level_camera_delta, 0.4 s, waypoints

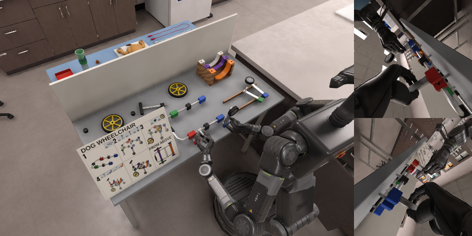R 342 1080 787, -57 0 82, -82 0 -57, 14, tips 15 31 124, 24 61 126, 7 61 125, -10 43 56, -22 42 51. L 158 1071 663, -57 0 82, -82 0 -57, 15, tips 15 -33 124, 24 -62 125, 6 -63 125, -10 -43 56, -22 -42 51. Base. Camera 1179, 3 81 59, 100 -3 0

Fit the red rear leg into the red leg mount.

R499499502500500500486t502529488i497484494m498486493r500500500l501499501 L499500502500501500486t502473489i498514495m499513494r500500500l500500500
